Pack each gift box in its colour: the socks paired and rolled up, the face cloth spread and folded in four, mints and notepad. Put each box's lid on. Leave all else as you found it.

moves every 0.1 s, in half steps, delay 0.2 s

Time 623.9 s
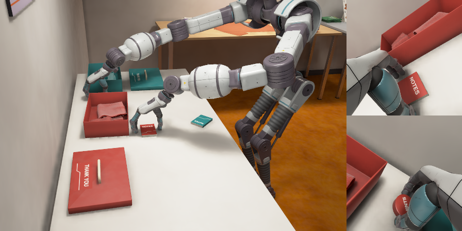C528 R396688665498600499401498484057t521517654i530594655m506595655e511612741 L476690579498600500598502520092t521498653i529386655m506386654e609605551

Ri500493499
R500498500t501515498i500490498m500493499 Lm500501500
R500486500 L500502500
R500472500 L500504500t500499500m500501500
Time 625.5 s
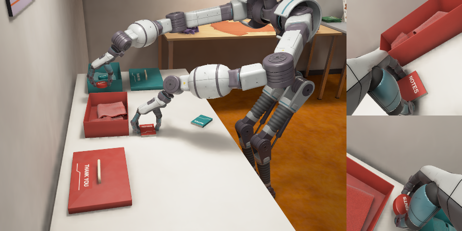C528 R409662651498600499401498485054t522520653i530594654m505594655e507601746 L476690579499600500598501520068t521485653i529397655m506396654e608605552

R547510421 Lt500492500i500504500
R544512428e508504453 Lt501491500i500505500m500502500
R528522453e507506467 Lt501489500
R508532479e506512481 Lt501485499i500509500m500506500
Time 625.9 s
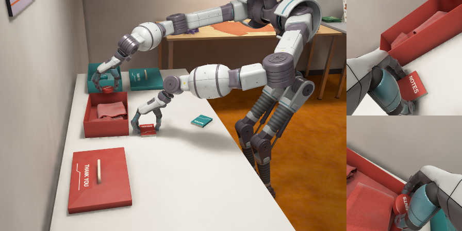C528 R419663635498600500401498486054t522520653i530594654m505594655e509602738 L476690579499600500598501520067t521484653i529398655m506397654e608605552

R497540494e507516489 Li500509499
R499538494 Li500509499
R500534496 Lt501485498i500509499m500506499
R500536498 Lm500505499
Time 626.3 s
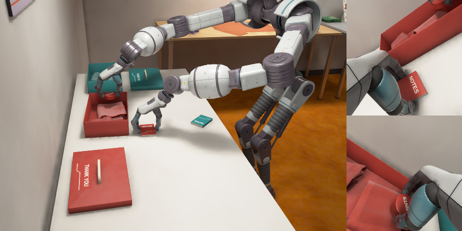C528 R422670631498600500401498486054t522520653i530594654m505594655e510604732 L476690579499600500598501520066t521484653i529399655m506398655e608605552

R498536500
R498532500
R500526498t499515498i499491499m501494499
R500520498
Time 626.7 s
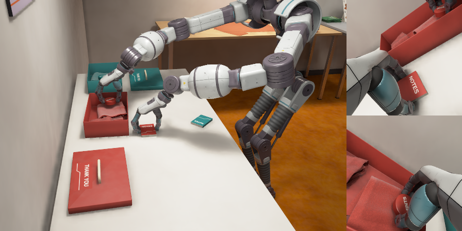C528 R422678631498600500401498486054t522520653i530594654m505594655e512609730 L476690579499600500598501520066t521485653i529399655m506399654e608605552

R500516500
R500516500t501515498i500490499m500493499
hold
hold
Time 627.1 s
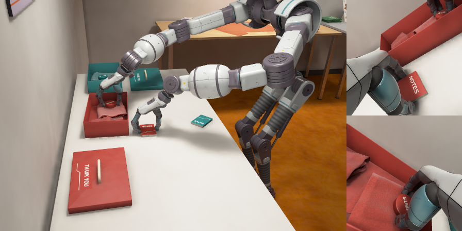C528 R422682631498600500401498486054t521520653i530594655m506595655e512610730 L476690579499600500598501520065t522484653i529399655m506399654e608605552

hold
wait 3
R498504498
hold
hold
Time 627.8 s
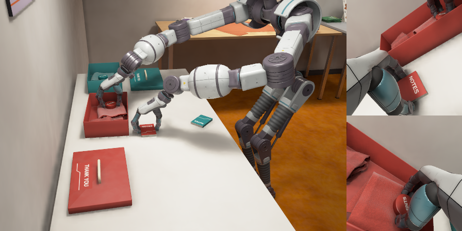C528 R422683630498600500401498486054t521520653i530594655m505594655e512611729 L476690579499600500598501520065t522484653i529399655m506399654e609605552

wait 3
R498504500t501514498i499491498
Rt501508499i499496499m500497499
Rt500502500i500501500m500501499
Rt500499500i500503500m500503499
Ri500503500m501502500
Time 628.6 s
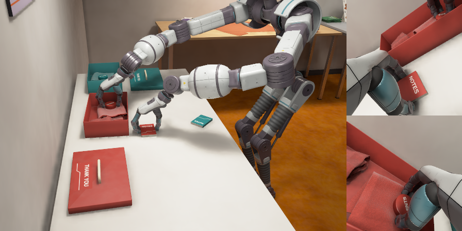C528 R422683630498600500401498486054t521520653i530594654m505594655e513611729 L476690579499600500598501520065t522484653i529399655m506399654e609605552

Rm501501500
Rt500498500i500503500m501503500
Rm500504500
Rt500497500
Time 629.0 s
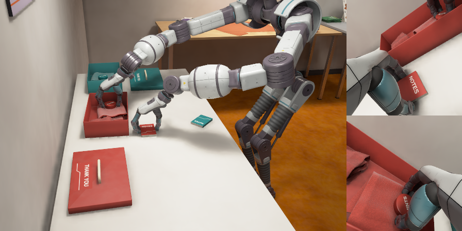C528 R422683630498600500401498486058t521519653i530597655m506597654e513611729 L476690579499600500598501520065t521484653i529399655m506399654e609605552

Rm500501500
Rt501495500i500503500m500502500
Rt501495500
hold
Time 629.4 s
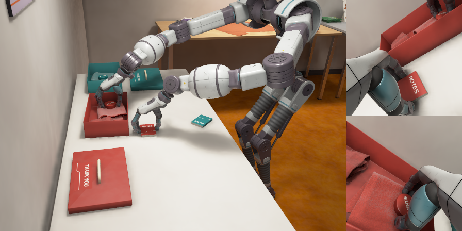C528 R422683630498600500401498486063t521517653i530599655m506600654e513611729 L476690579499600500598501520065t522484653i529399655m506399654e609605552

Rt500497500
Rt500496500i500504500m500503500
Rt500496500
Ri500504500
Ri500503500
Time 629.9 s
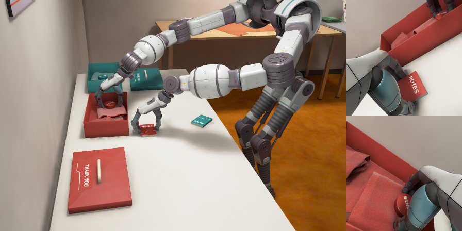C528 R422683630498600500401498486071t522511653i530603655m506603654e513611729 L476690579499600500598501520065t522484653i529399655m506399654e609605552

R500494498i500503500 L500504500
R500480498 L500496500
R498468500i500502500m500501500e493480509 L500488500
R498464502t500501500i500499500e493476509 L500482500
R504458502t500499500i500501500m500503500e493478511 L500476500
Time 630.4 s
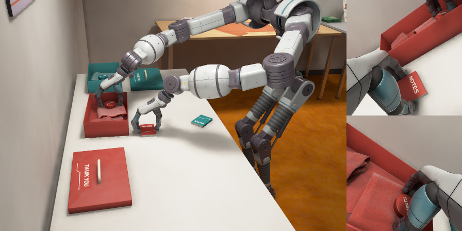C528 R422681630498600500401498486076t522509653i530606655m506604654e512610730 L476690579499600500598501520065t522484653i529399655m506398654e609605551

R508450501e493478517 L500468500
R508442503t500498500i500503500m500504500e492476519 L500462500
R511442505e490472521 L500460500
R525454512500498500500t500497500i500503500m500503500 L500462500
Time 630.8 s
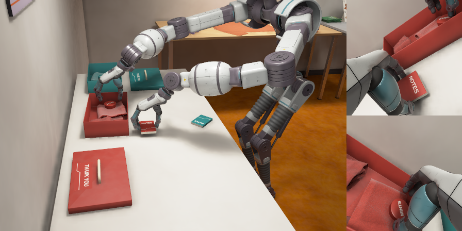C528 R422672630498600500401498486078t522509653i530607655m506607654e510605732 L475685579498600499598502520065t522484653i529399655m506398654e609603551

R549470526500494500500t500497500m500503500 L496466500
R566484536500490498500t500497500i500502500 L492468503
R570488542500488498500t500496500i500503500m500503500e494500583 L493468507t500484499m501506499
R570488540500490498500t500497500e497496579 L492466505
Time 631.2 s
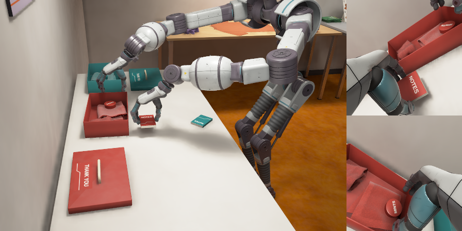C528 R428661633497600500401497484084t522506653i530610655m506610654e508602741 L475677578498600500598502520065t522484653i529399655m506398654e610599550

R572486538500490498500t500496500i500504500m500504500e499496572 L492468503
R574488537500488498500t500498500m500502500e500498570 L494470503
R570486540502488500500t500496500i500504500m500504500e502494566 L494470505
R553490531502492498500 L494474503
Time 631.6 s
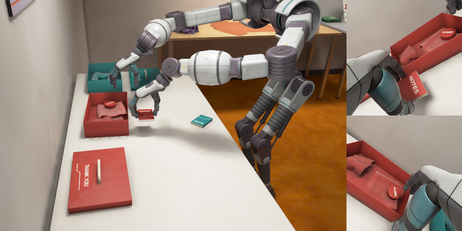C528 R444658642497600499403496476091t522502653i530613655m506614654e507601759 L473669580498600499598502520065t521484653i530399655m506398654e609597550

R525496514 L496488502
R506502501
hold
R500500498500500500500
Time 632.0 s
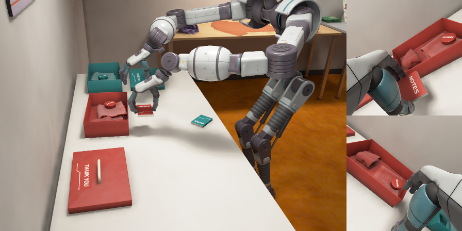C528 R455656648496600499404496471099t521498653i530617655m506617654e508601769 L472664580498600499598502520065t521484653i530399655m506398654e608595550

hold
hold
R498500502
hold
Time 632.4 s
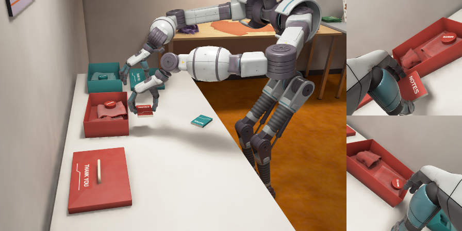C528 R455656647497600499404497471099t522498653i530617655m506617654e508601769 L472665580498600500598502520065t521484653i530399655m506398654e608595550

R498500502
hold
hold
hold
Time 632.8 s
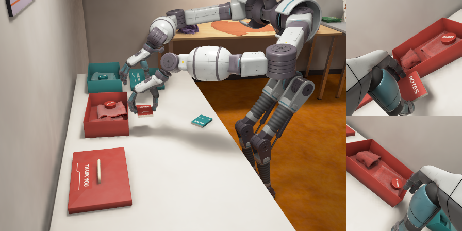C528 R454656648497600499404497471099t522498653i530617655m506617654e508601769 L472665580498600500598502520065t521484653i530399655m506398654e608595550

R529500509500494500500t500498500i500502500m500502500 L471498517500502500500e471494515
R560500521500488500500 L443496531500504500500e444494529
R571502528500486500500t500497500i500503500m500503500 L429492541498506500500
R569504530500486498500t500499500 L429492541498506500500
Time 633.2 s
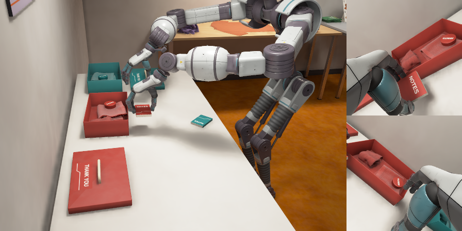C528 R459656649497600499405497468101t521497653i530618655m506618654e508601771 L468665582498600500598502519065t521484653i530399655m506398654e606594551

R570500524500486498500t500497500i500503500m500503500e508500543 L429490539
R572500521500486498500t500499500i500501500e508496541 L433494536500504502500
R572500523500486498500t500497500i500503500m500503500e510500541 L435498540t502485499
R568502524500486498500t500499500i499501500e511502535 L436500546
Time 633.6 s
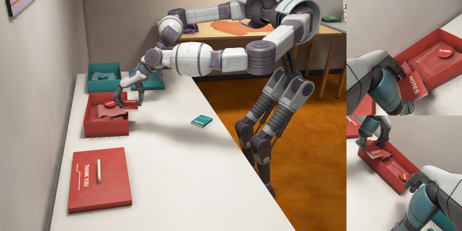C528 R476656655496600498410496457108t521494653i530622655m506622654e510601783 L451663592498600500599502515065t521484653i530399655m506398654e588595562

R559504511502488498500t500497500i499502500m500503500e506502518 L434502550
R550504493502488498500t500499500e500502500 L434504548
R547506482500488498500t500498500i500502500m500502500e499504492 L436506546
R546504480500490498500 L440504542
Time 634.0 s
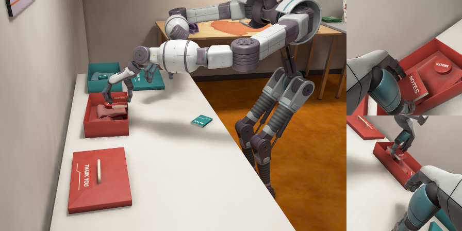C528 R488656658497600498414496450113t521491653i530624655m506624654e512602788 L439663601498600500599502514065t522484654i530399655m506399654e578595571

R547502484500490500500t500498500i500502500m500502500 L457514530
R547504486500488500500 L477532516t500484498m500506498
R547504484500488500500t500498499i500501499m500502500 L489538507
R547504482500490498500t500499500i500501500 L490538505
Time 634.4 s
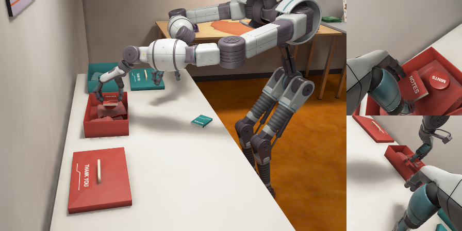C528 R498657654497600498418496443117t521489653i530627654m506626654e511603786 L428666608498600500599502514065t522484654i530399655m506399654e566597584

R547504482500490498500t500498499i500502499m500502500 L492536503
R545504484500490500500t501500500i500501500m500501500e497500484 L496538502e495512511
R545502484500490500500t500498500i500502500m500502500 L500538502
R543502486500490500500m500502500 L502534500
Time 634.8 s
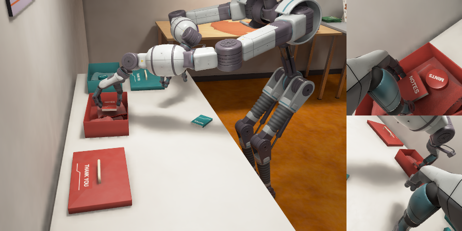C528 R508658650497600498423497436119t521487652i530628654m506628654e511605783 L426674610498600500599502514065t522484653i530399655m506399653e564601589

R529504491 L502530500
R510502497500498498500 L500520498
L498516500
L500516500
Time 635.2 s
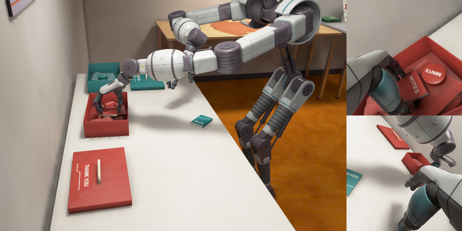C528 R516658648497600498427496432119t521486652i530628654m506630654e511606780 L426681610498600500599502514065t522484653i530399655m506399653e564604590

L500510502m500506500
hold
hold
hold
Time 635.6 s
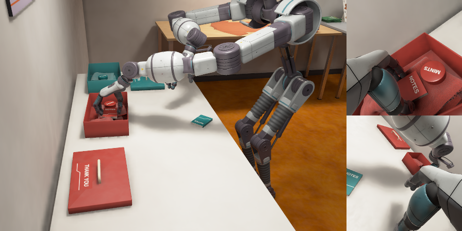C528 R515659648498600498427497432119t521486652i530628654m506630654e511606781 L426684610498600500599502514065t522484653i530399655m506398654e564606591

R500500500 L500500500
hold
R502498498
hold
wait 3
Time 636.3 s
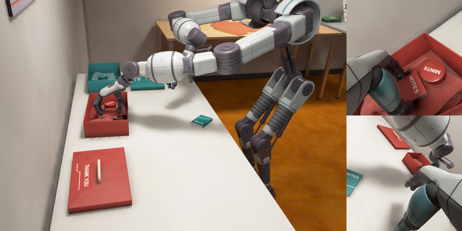C528 R515658648498600498427497432119t521486652i530628654m506630654e511606780 L426684610498600500599502514065t522484653i530399655m506398654e564606591

hold
L500502500t500486499m500506500
Lt500493500i500505500m500503500
Lt500501500i500499500m500499500
Lt500504500i500497500m500497500
Lt499504500i500496500m500497500
Lt499504500
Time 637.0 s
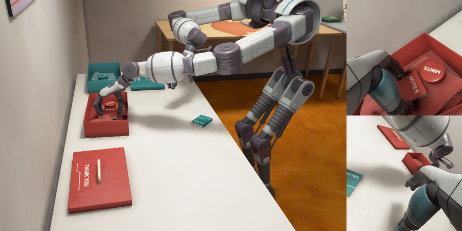C528 R515658648498600498427497432119t521486652i530628654m506630654e511606780 L426684610498600500599502514068t522486654i530398655m506397655e564606591

Lt500502500i500499500
hold
Lt500502500i500498500m500498500
hold
Lt500503500i500497500m500496500
Lt500503500i500497500
hold
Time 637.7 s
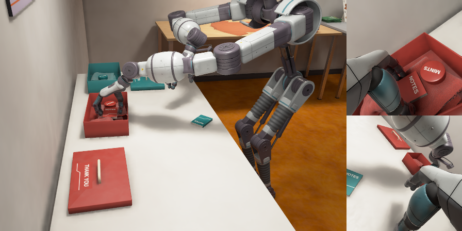C528 R515658648498600498427497432119t521486652i530628654m506630654e511606780 L426684610498600500599502514076t521490654i530394655m506394655e564606591

hold
L500492500t500501500i500499500m500499500
L500478500
L500466500t500502500i500499500m500498500
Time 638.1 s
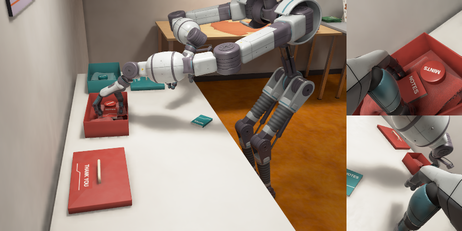C528 R515658648498600498427497432119t521486652i530628654m506630654e511606780 L426684610498600500599502514081t521493654i530391655m506391655e564606591

L500464500m500499500
L502460500e501474488
L506448497
L507438493
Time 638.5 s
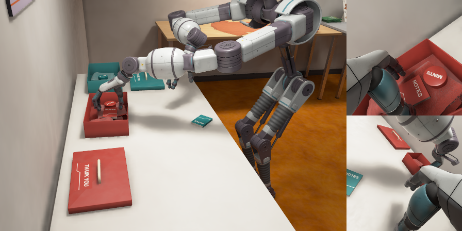C528 R516658648498600498427497432119t521486652i530628654m506630654e511606780 L426677610498600500599503514084t521494654i530390655m506390655e564604590

L508436497
L506450497
L502476498
hold
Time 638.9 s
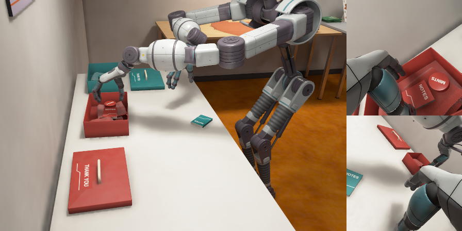C528 R516658648498600498427497432119t521486652i530628654m506630654e511606780 L427664609497600500599503514084t521494654i530390655m506390655e566597585

hold
R500500500
R506500495500498500500 L513494485500498500500t500501500
R511502489500496500500 L534488455500494500500t500497500i500502500m500501500e532488457
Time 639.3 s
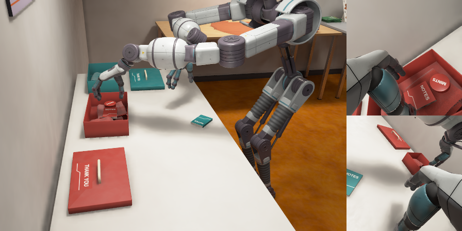C528 R515658648498600498427497432119t521486652i530628654m506630654e511606780 L427663609498600500599502514084t521494654i530390655m506390655e566596585

R514504481500496502500 L548482429500492502500t500500499i500501500e550484437
R516504478500496502500 L553480421500492502500t500501500e554486437
R516504478500494500500 L553482423500490500500t500497500i500503500m500503500e555490443
R514502481 L552482427500490500500t500498500i500501500m500501500e555488447
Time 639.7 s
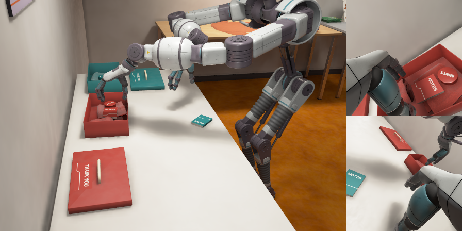C528 R518659645497600498428496430119t521486652i530628654m506630654e510606778 L435660598496600499598504519082t521493653i530391655m506390655e572594577

R518508474500496500500 L552484429500490500500t500496500i500503500m500503500e556490449
R524510456500494500500e496506452 L551482425500490500500i500502500e556488453
R531516443500492500500e495510440 L549486425500492500500t500494500i500505500m500503500e552492459
R533514439500494500500e498512436 L543490426500492500500t500498500i500502500e549492463
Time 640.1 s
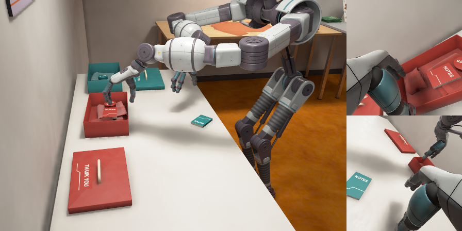C528 R521660640498600498431497428119t521486652i530628654m506630654e510607773 L446656582496600498596505526078t521491653i530394655m506393655e584592564

R533518441500494500500e500516436 L542498428500492500500e547496468
R529514441500494500500e502512438 L540494430500492502500t500495500i500504500m500503500e547496470
R531516443500494500500e504514439 L542496432500492502500t500498500i500501500e546496472
R533516443498494500500e506514439 L542496430500492500500t500496500i500503500m500502500
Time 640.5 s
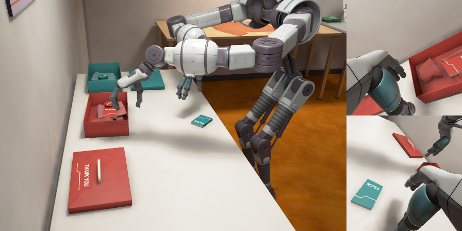C528 R528664626498600498435497424119t521486652i530628654m506630654e509610759 L456654566495600498595506532072t522488653i530396655m506395655e596590556

R533518441498492500500 L542498430500492500500t499500500i501500500m500501500
R533516441500492500500 L540496430500490500500t500499500i500502500
R527522449500494500500 L540496428498490502500t500495500i500504500m500503500
R521534462e513518463 L540496428498492502500t500500499i500501500m500501500e542494480
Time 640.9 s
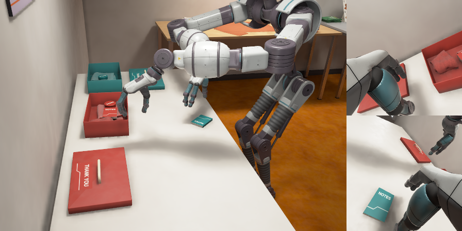C528 R535667614498600498439497421119t521486652i530628654m506630654e510613746 L465653551494600498592506538067t521485653i530399655m506397655e606590550

R515544470498498500500e512522473 L542498430500492500500t500496500i500503500m500502500e541492482
R514544473498496500500e512524475 L540494430500492500500t500501500i500499500m500502500e539494484
R510538481 L531500447500494500500e531498487
R505516491 L514498475
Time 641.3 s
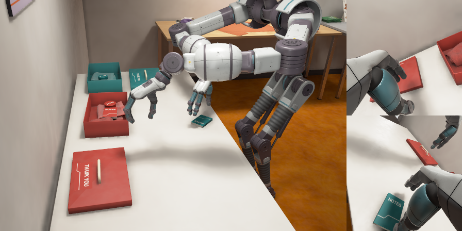C528 R540675605499600498441497419119t521486652i530628654m506630654e513617736 L474652535493600497590507544061t521482653i530402655m506399655e615589546

hold
L498498502498500500500
hold
hold
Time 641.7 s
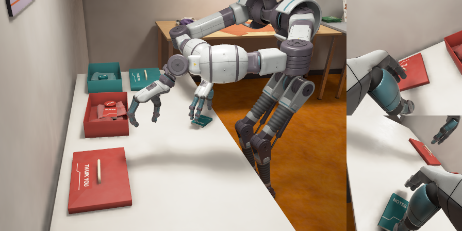C528 R541678603498600497442497419119t521486652i530628654m506630654e514620734 L477652530493600497589508546062t521483653i530401655m506401655e619588544

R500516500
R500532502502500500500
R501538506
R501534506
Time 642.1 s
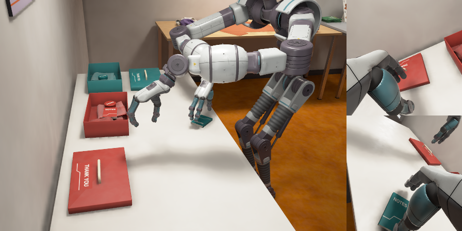C528 R541681603498600498442497419119t521486652i530628654m506630654e514621734 L477652530493600496589508546062t521483653i530401655m506401655e619588544

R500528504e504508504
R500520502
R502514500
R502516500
